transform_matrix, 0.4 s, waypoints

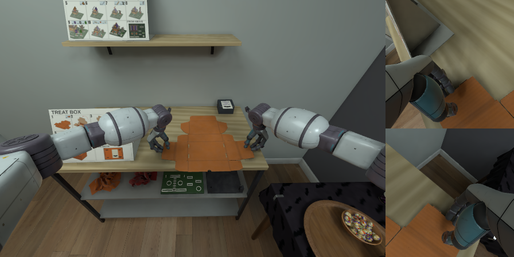R 741 -349 44, -5 38 -92, 13 -91 -38, 26, tips 21 36 154, 30 85 156, 6 79 154. L 738 161 42, -4 -38 -92, -12 -92 38, 23, tips 21 -36 153, 30 -80 154, 6 -80 154. Base. Camera 129 -1 706, 76 -1 -65, -1 -100 0
right matrix: 0.991 0.126 -0.053 0.741 0.137 -0.914 0.381 -0.349 0.000 -0.385 -0.923 0.044; gripper: 0.026; thumb: 0.021 0.036 0.154; index: 0.030 0.085 0.156; middle: 0.006 0.079 0.154
left matrix: 0.992 -0.118 -0.043 0.738 -0.126 -0.916 -0.381 0.161 0.006 0.383 -0.924 0.042; gripper: 0.023; thumb: 0.021 -0.036 0.153; index: 0.030 -0.080 0.154; middle: 0.006 -0.080 0.154
base: 0.000 0.000 0.000

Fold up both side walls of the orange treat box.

right matrix: 0.990 0.136 -0.042 0.741 0.142 -0.944 0.299 -0.320 0.001 -0.302 -0.953 0.075; gripper: 0.010; index: 0.029 0.067 0.151; middle: 0.006 0.080 0.154
left matrix: 0.992 -0.121 -0.030 0.739 -0.124 -0.947 -0.295 0.130 0.007 0.297 -0.955 0.075; gripper: 0.009; thumb: 0.022 -0.035 0.153; middle: 0.007 -0.070 0.150
